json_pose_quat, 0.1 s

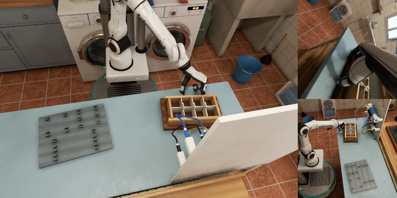R 458 402 827, 46 -5 -89, 3 100 -4, 66, tips 26 6 178, 22 125 179, 9 61 102, -14 57 91, -30 56 82. Camera 1043 23 1733, -54 11 -84, 13 99 5
{"arm": {"position": [0.458, 0.402, 0.827], "rotation": [0.237, 0.012, 0.971, -0.025], "gripper": 0.066, "thumb": [0.026, 0.006, 0.178], "index": [0.022, 0.125, 0.179], "middle": [0.009, 0.061, 0.102], "ring": [-0.014, 0.057, 0.091], "little": [-0.030, 0.056, 0.082]}}

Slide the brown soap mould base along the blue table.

{"arm": {"position": [0.475, 0.410, 0.827], "rotation": [0.242, 0.015, 0.970, -0.027], "gripper": 0.058, "thumb": [0.022, 0.011, 0.178], "index": [0.021, 0.121, 0.179], "middle": [0.009, 0.061, 0.097], "ring": [-0.014, 0.057, 0.087], "little": [-0.029, 0.057, 0.078]}}
